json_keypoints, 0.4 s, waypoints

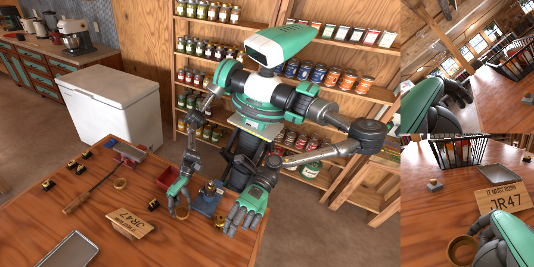R 639 35 57, 23 57 -79, 92 -38 -1, 34, tips 15 13 124, 15 79 125, 6 45 63, -10 43 56, -22 42 51. L 657 250 242, 58 3 -81, -81 -4 -58, 46, tips 15 -16 124, 24 -77 125, 6 -77 125, -10 -40 66, -22 -39 59. Base. Camera 944 328 794, -62 -47 -62, -64 77 6
{"right": {"points": [610.6, -33.6, 151.4, 613.6, 45.1, 57.0, 663.5, 24.3, 56.7], "thumb": [15.1, 13.1, 124.2], "index": [14.7, 79.4, 125.4], "middle": [6.4, 45.0, 62.6], "ring": [-10.0, 43.2, 55.9], "little": [-21.7, 41.6, 50.6]}, "left": {"points": [587.1, 246.4, 339.4, 630.0, 249.3, 222.6, 683.6, 251.6, 261.0], "thumb": [15.1, -16.1, 124.3], "index": [23.9, -76.9, 125.1], "middle": [5.9, -77.3, 124.8], "ring": [-9.8, -40.3, 65.7], "little": [-21.5, -39.4, 59.4]}, "base": [0.0, 0.0, 0.000]}

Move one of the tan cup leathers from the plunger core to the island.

{"right": {"points": [620.2, -35.3, 108.1, 630.9, 40.3, 13.5, 666.9, 25.2, 13.5], "thumb": [15.3, 22.2, 123.2], "index": [15.2, 70.5, 124.4], "middle": [6.4, 44.2, 63.1], "ring": [-10.1, 43.5, 55.7], "little": [-21.3, 41.6, 50.6]}, "left": {"points": [587.0, 246.6, 339.5, 630.0, 249.4, 222.9, 683.3, 251.7, 261.0], "thumb": [15.1, -16.4, 124.3], "index": [23.8, -76.8, 125.1], "ring": [-9.8, -40.3, 65.3]}, "base": [0.1, 0.1, 0.000]}
